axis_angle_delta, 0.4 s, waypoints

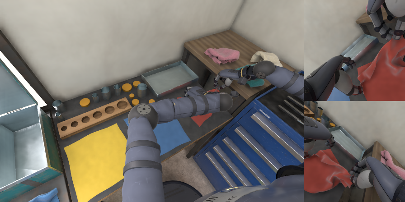R 535 -337 120, 2 1 -100, 95 31 2, 0, tips 17 41 123, 24 55 125, 6 53 124, -10 43 56, -22 42 51. L 520 -179 78, 19 2 -98, -98 -7 -19, 64, tips 15 -7 125, 23 -87 125, 6 -86 126, -10 -40 66, -22 -40 59. Base. Camera 170 213 665, 55 -26 -80, -33 -94 8

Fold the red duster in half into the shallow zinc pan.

right position: -0.1 -0.5 -1.2; rotation: -0.26 0.96 0.09 0.7; thumb: 0.0 0.9 -0.3; index: -0.1 -0.5 -0.2; middle: -0.1 -0.5 -0.2; ring: 0.0 0.0 0.1; little: 0.0 0.0 0.0
left position: 0.1 -0.2 -2.1; rotation: 0.33 -0.94 0.01 0.5; gripper: 6.4; thumb: 0.0 0.0 0.0; index: 0.0 0.0 0.1; middle: 0.0 0.0 0.0; ring: 0.0 0.0 0.0; little: 0.0 0.0 0.0
base: 0.0 0.0 0.0
